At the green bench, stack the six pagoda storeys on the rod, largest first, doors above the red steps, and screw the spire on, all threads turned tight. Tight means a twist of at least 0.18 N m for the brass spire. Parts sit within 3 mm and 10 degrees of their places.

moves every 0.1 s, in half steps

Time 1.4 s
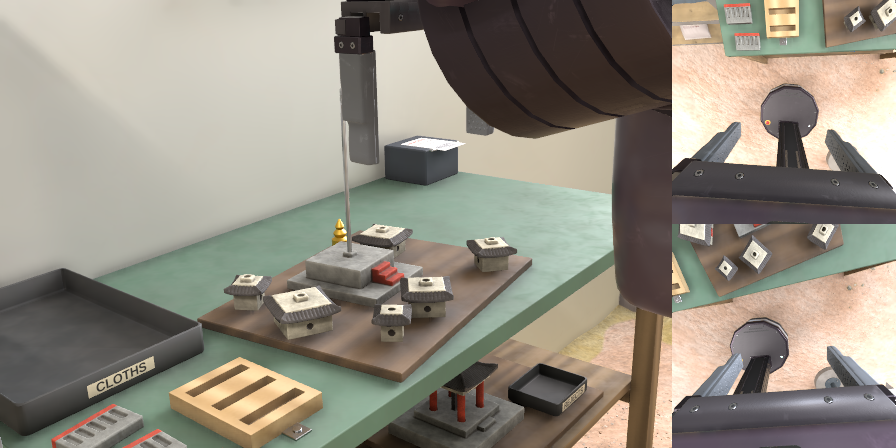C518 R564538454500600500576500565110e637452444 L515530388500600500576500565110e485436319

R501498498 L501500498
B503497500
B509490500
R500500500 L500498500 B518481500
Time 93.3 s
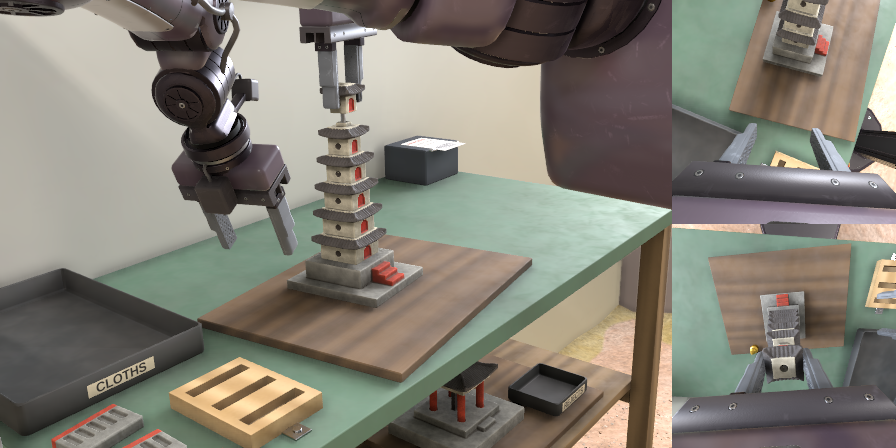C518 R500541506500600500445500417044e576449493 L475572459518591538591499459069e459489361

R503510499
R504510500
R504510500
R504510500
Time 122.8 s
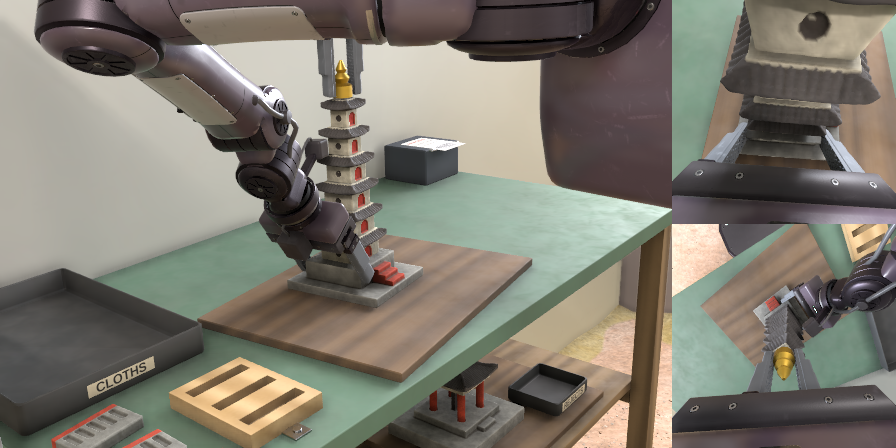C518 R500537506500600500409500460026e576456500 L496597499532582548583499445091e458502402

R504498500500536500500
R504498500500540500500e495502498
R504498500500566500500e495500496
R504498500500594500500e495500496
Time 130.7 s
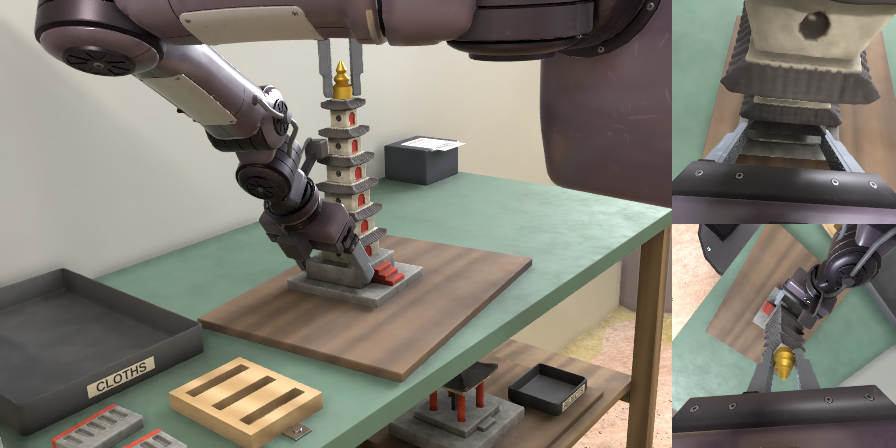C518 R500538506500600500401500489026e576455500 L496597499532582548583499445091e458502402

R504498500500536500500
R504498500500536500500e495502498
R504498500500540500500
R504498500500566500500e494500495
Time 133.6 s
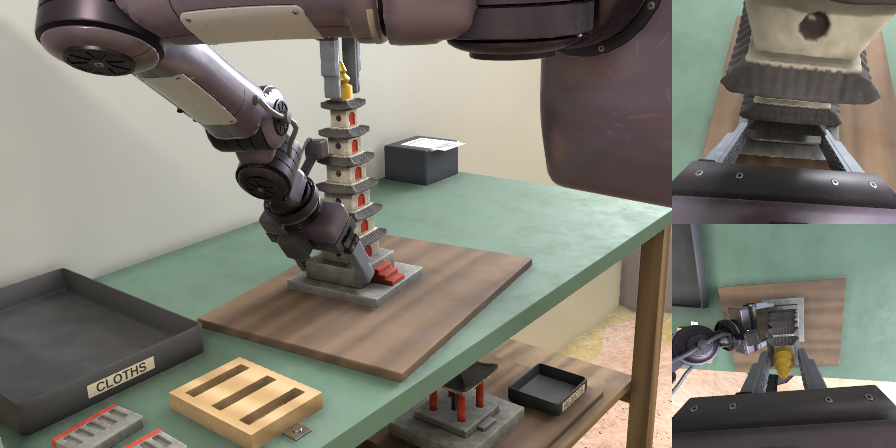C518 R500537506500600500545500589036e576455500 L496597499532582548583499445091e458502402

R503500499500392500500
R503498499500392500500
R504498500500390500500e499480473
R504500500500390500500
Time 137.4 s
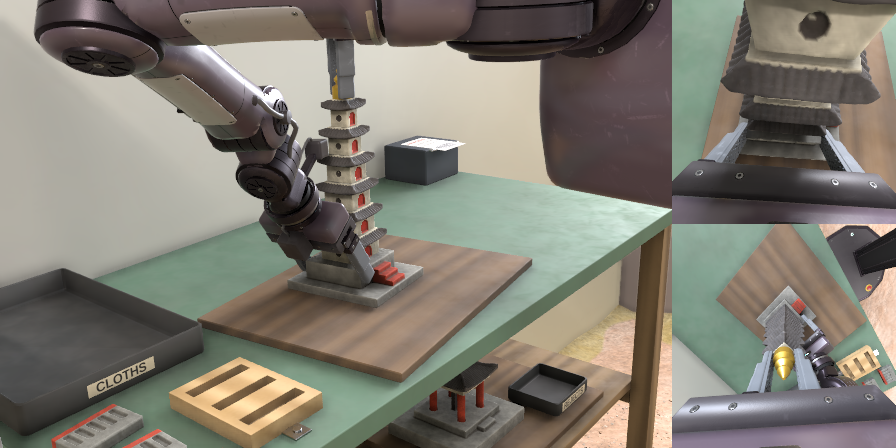C518 R500538506500600500519500402026e576453498 L496597499532582548583499445091e458502401

R504498500500610500500e492522514
R504498500500610500500e493512506
R504498500500608500500e495506502
R504498500500604500500e495500496
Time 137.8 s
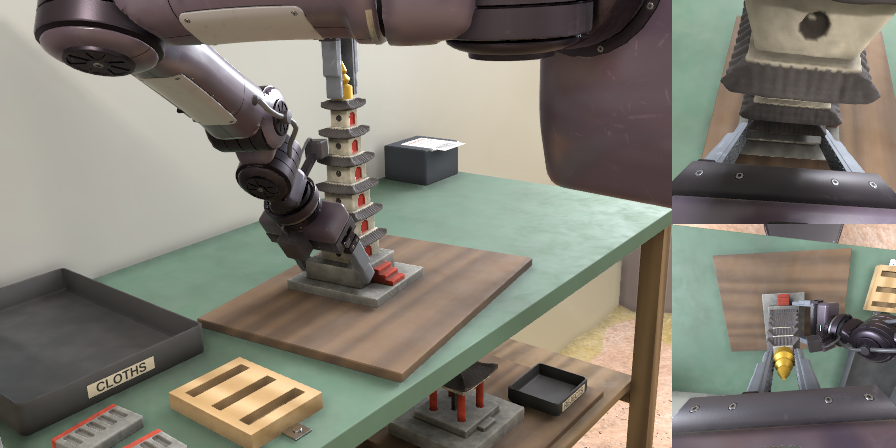C518 R500538506501600500440500420026e576456500 L496597499532582548583499445091e458502402

R504498500500578500500
R504498500500550500500
R504498500500538500500e496504498
R504498500500536500500e497496492
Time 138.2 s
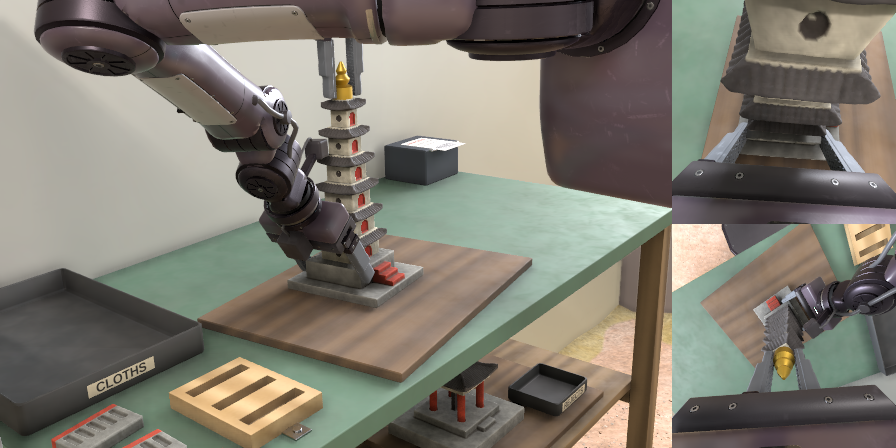C518 R500538506501600500410500456026e576456500 L496597499532582548583499445091e458502402

R504498500500536500500
R504498500500536500500
R504498500500536500500e495502498
R504498500500536500500e497496492
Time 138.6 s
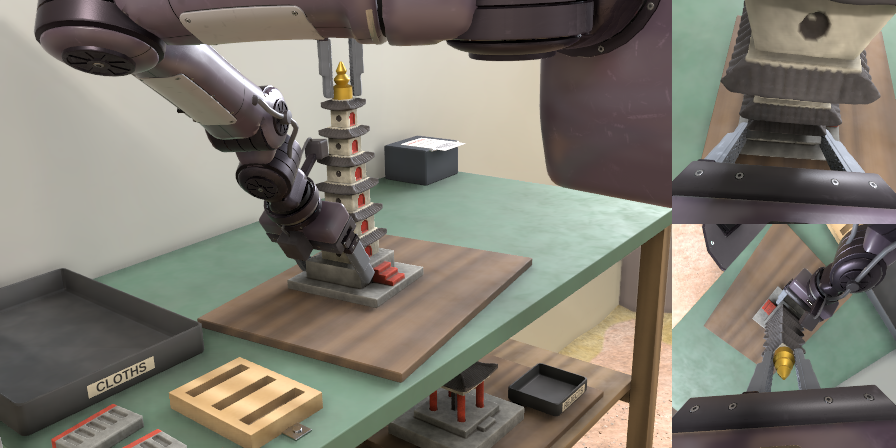C518 R500538506501600499402500482026e576456500 L496597499532582548583499445091e458502402

R504498500502536501500
R504498500502538501500
R504498500500538500500e495504498
R504498500500542500500e494498493
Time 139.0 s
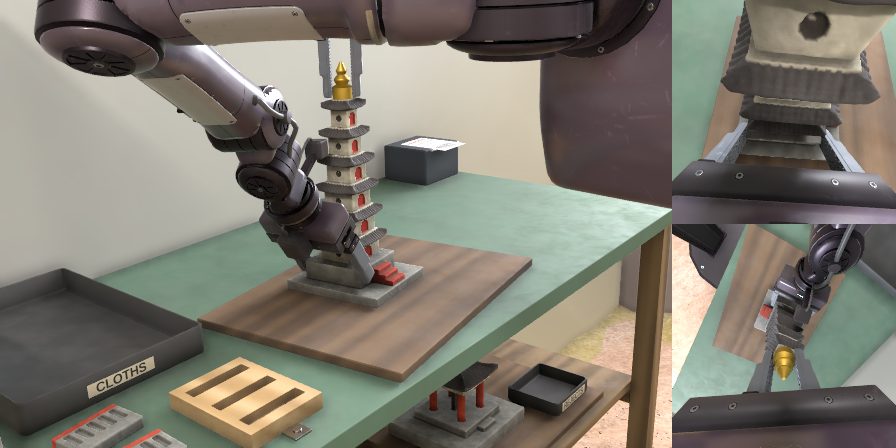C518 R500538506500600500400500510026e576456500 L496597499532582548583499445091e458502401

R504498500500494500500e494506499
hold
hold
hold
hold
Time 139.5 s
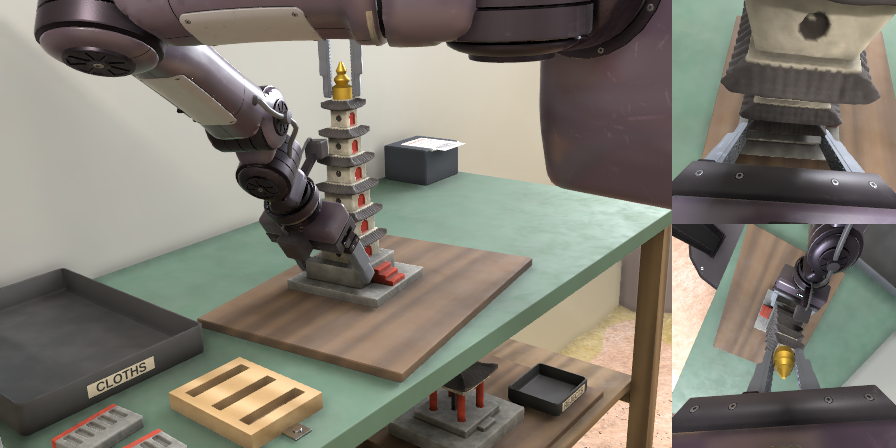C518 R500538506500600500400500508026e576456501 L496597499532582548583499445091e458502401

R503498497500544500500e495500496
R503500497500582500500e494496493
R503500497500562500500
hold
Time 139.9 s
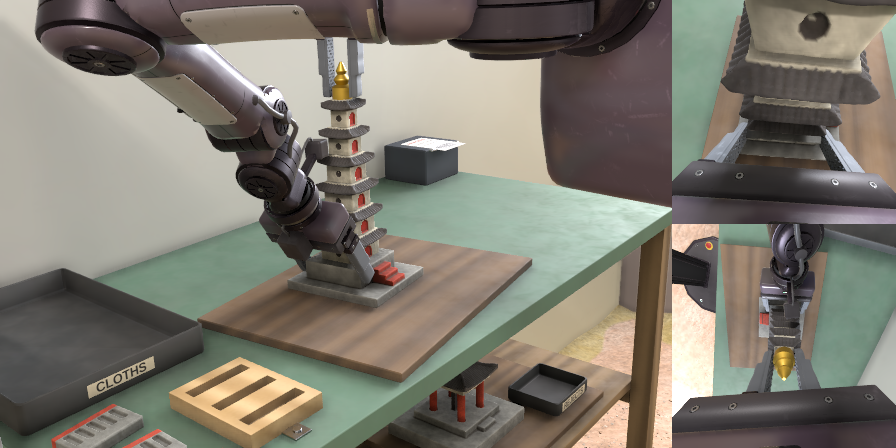C518 R500538506500600500410500544026e576455500 L496597499532582548583499445091e458502402

R504500500500506500500
hold
hold
R504500500500502500510
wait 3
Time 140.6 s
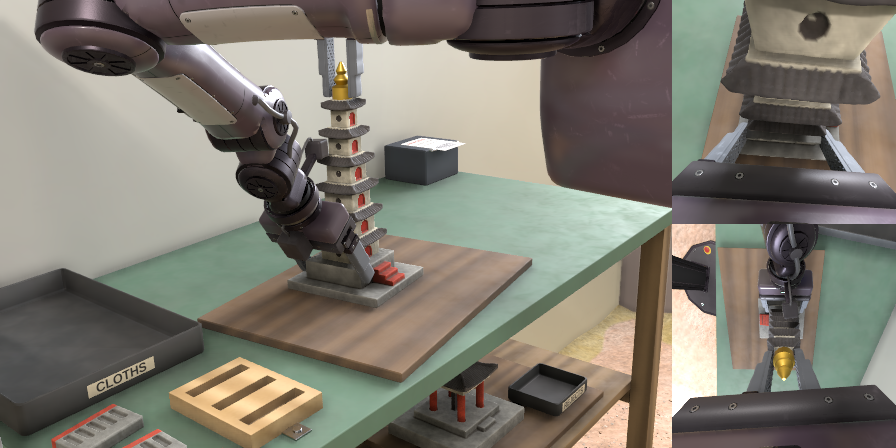C518 R500538506500600500411500546026e576455500 L496597499532582548583499445091e458502402

hold
R503498499
R503498499500492500500
R503498499500454500500
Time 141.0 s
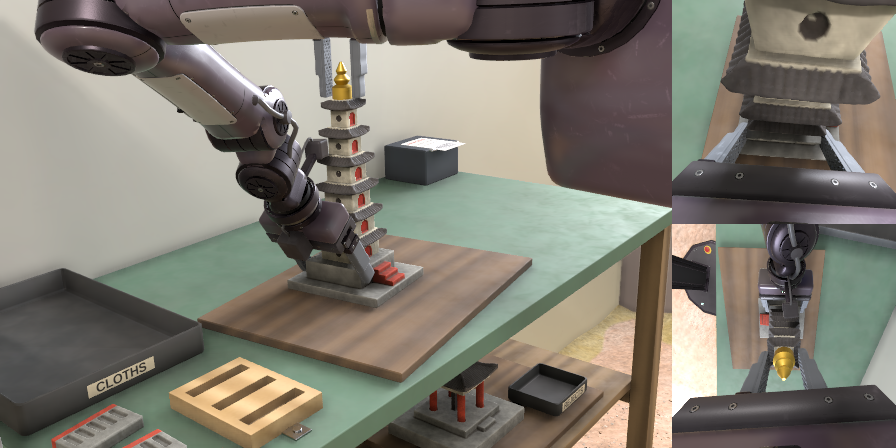C518 R500538506500600500410501544036e576455500 L496597499532582548583499445091e458502402

R503498499500414500483e499482478
R503498497499396502500
R505498498499400502500
R504498500502438501500
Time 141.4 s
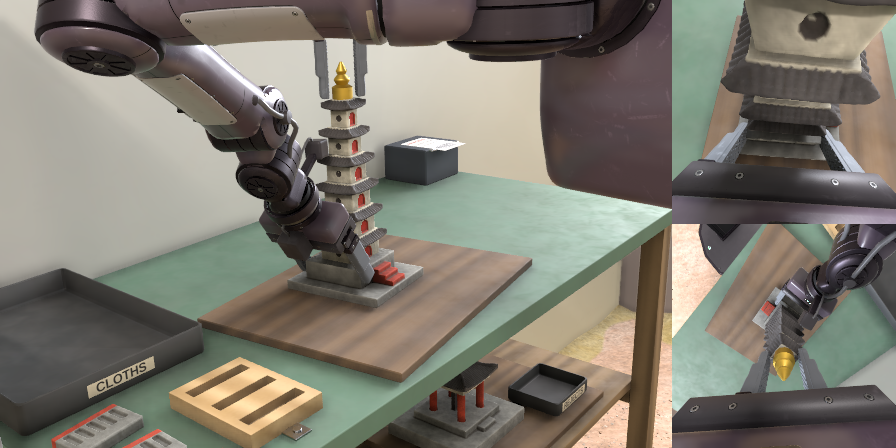C518 R500538506500600499403500476035e577451496 L496597499532582548583499445091e458502402

R502498501502486501500
R503498499500544500500
R503500499500586500500
R503500499499606502500e492524518
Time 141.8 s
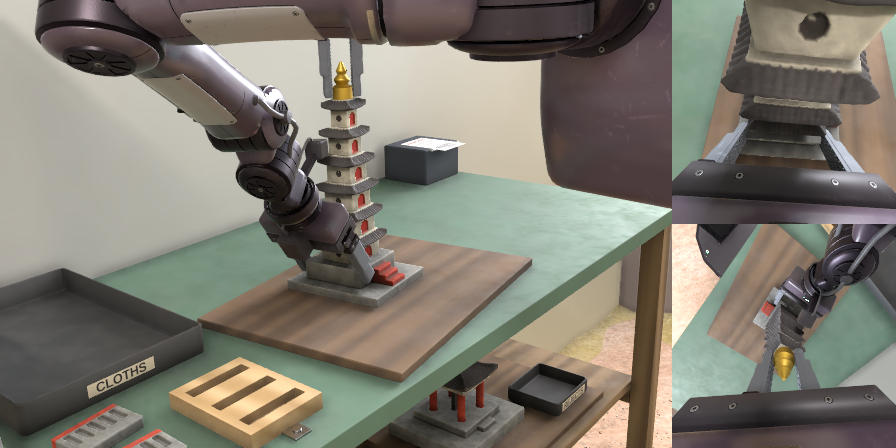C518 R500538506500600500400500499026e576452497 L496597499532582548583499445091e458502401

R504500500499602502490
R504500500500564500500
R504500500500524500500
hold
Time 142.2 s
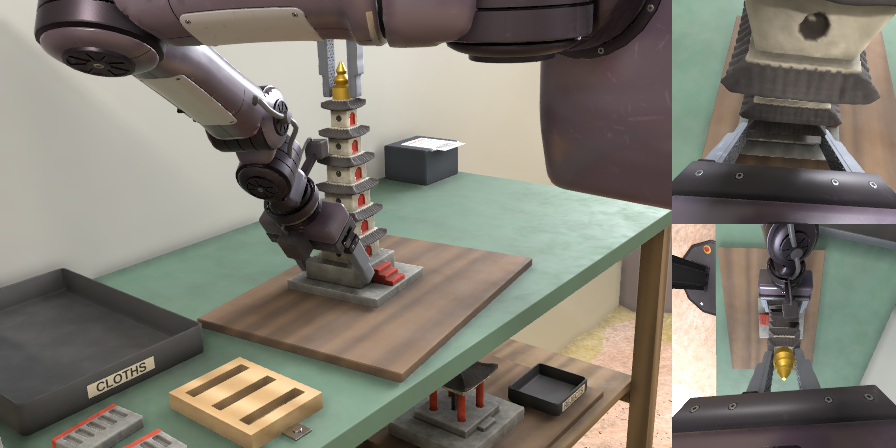C518 R500538506500600500411500546026e576455500 L496597499532582548583499445091e458502401

hold
hold
hold
R503498499500500500522 L503498499500500500519
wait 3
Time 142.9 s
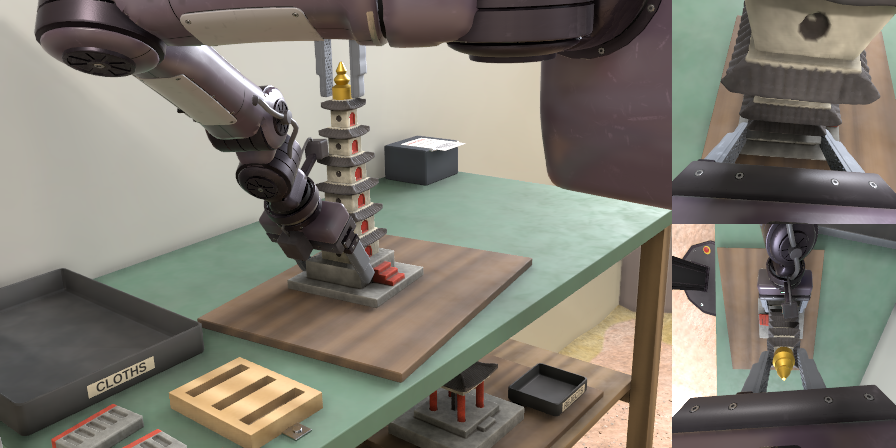C518 R500538506500600500411500546041e576455500 L496597499532582548583499445091e458502401

R504500500
hold
hold
hold
R503492499 L502494496
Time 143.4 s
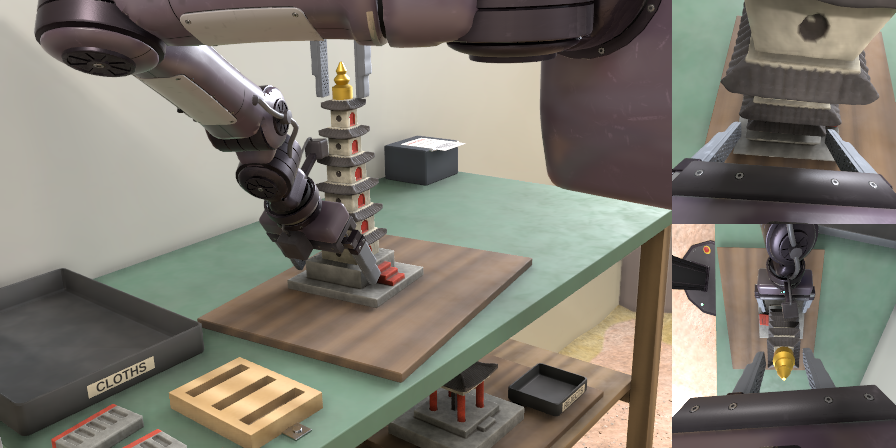C518 R500538506500600500411500546048e576455500 L496597499532582548583499445110e458502401

R503484499 L499488493
R503468497 L493474486
R505450498 L488460477
R511444500e506470472 L482452468
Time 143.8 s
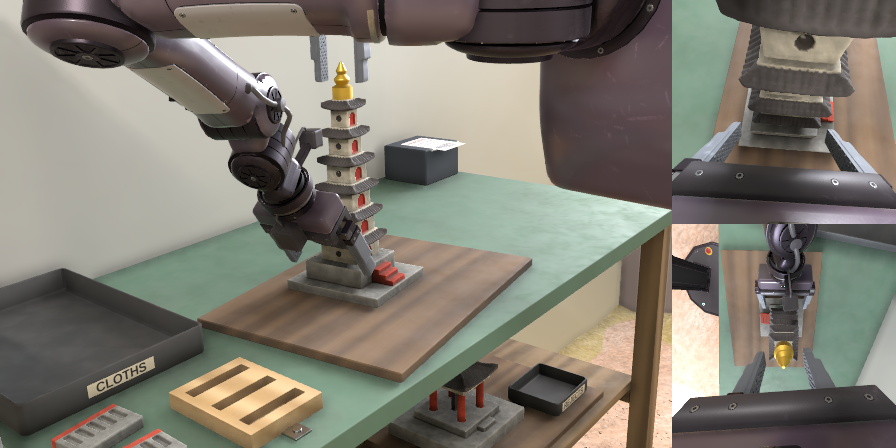C518 R500531506500600500411500546048e577452497 L494591496532582548583499445110e457499397

R524450506e517466477 L475450458
R544464515e531476499 L471456452
R564482524e550484520 L467462446
R574494531 L471472452
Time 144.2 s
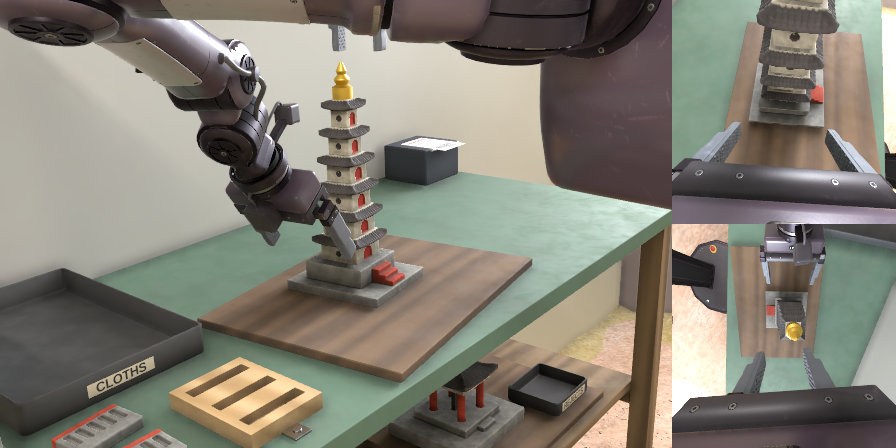C518 R508523509500600500411500546048e585446497 L487582485532582548583499445110e455494383

R576498532 L480480467
R564500524 L489490480
R543500517
R523500508
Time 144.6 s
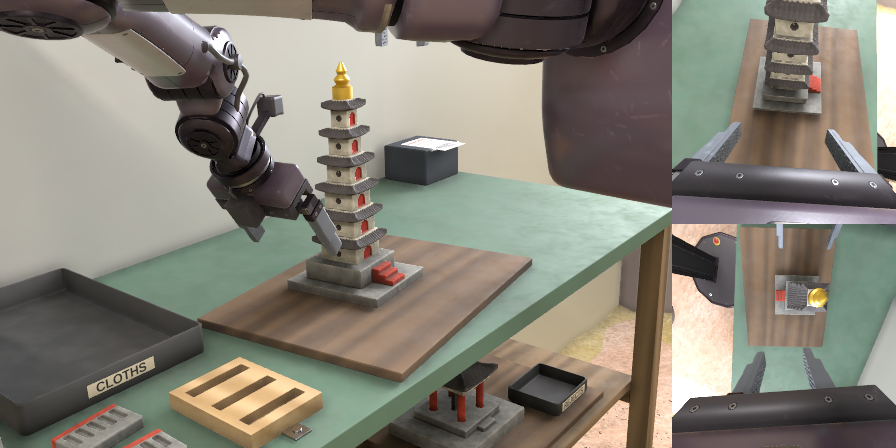C518 R521523514500600500411500546048e597445502 L483579481532582548583500445110e456493377

hold
hold
L503498497
hold
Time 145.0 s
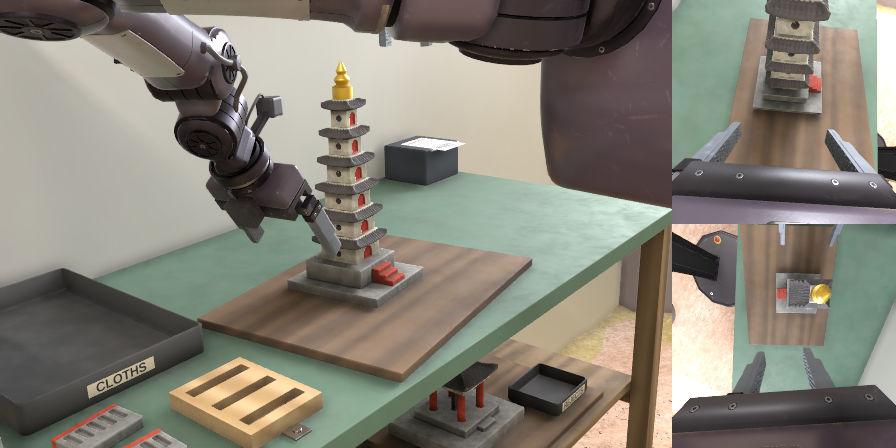C518 R522523515500600500411500546048e598445502 L483579481533582548583499445110e456493377

hold
hold
L502498501
hold
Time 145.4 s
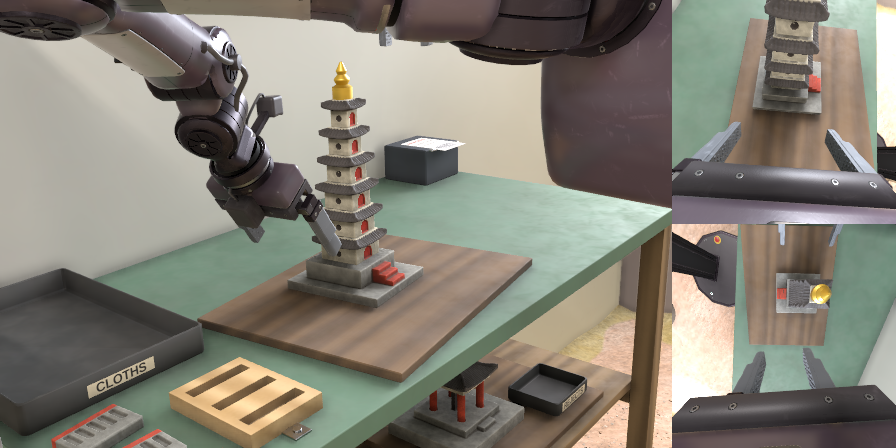C518 R522523515500600500411500546048e598445502 L483579481532582548583499445110e456493377

hold
hold
hold
hold
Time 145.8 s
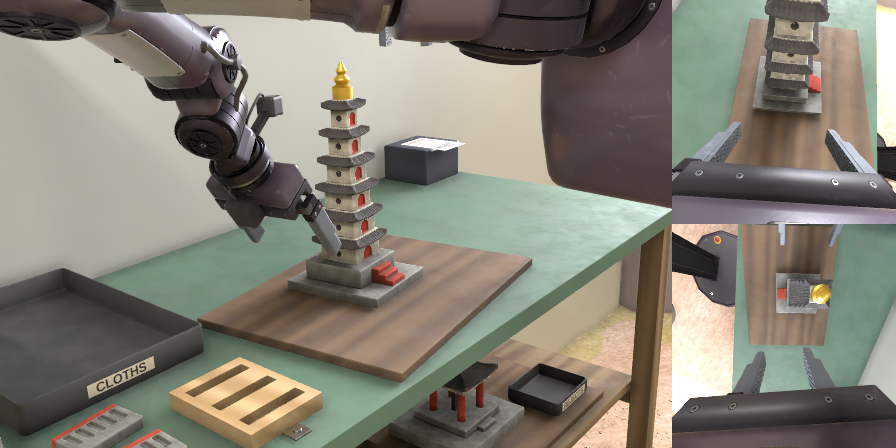C518 R522523515500600500411500546048e598445502 L483579481532582548583499445110e456493377

hold
hold
hold
hold
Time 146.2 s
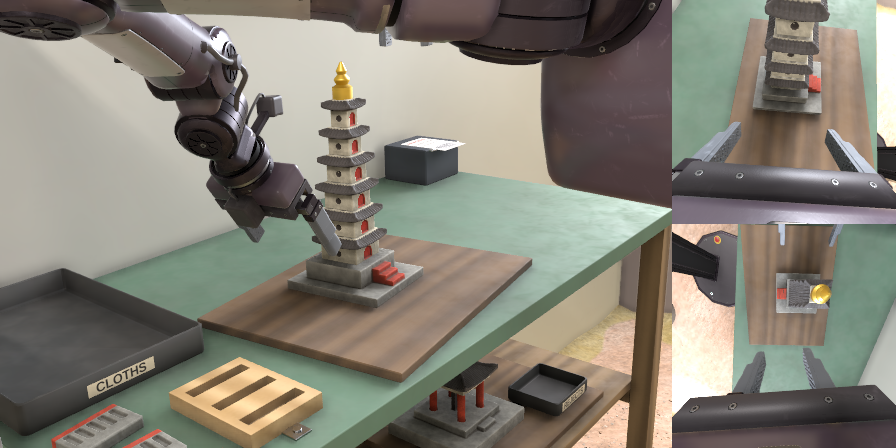C518 R522523515500600500411500546048e598445502 L483579481532582548583499445110e456493377

done
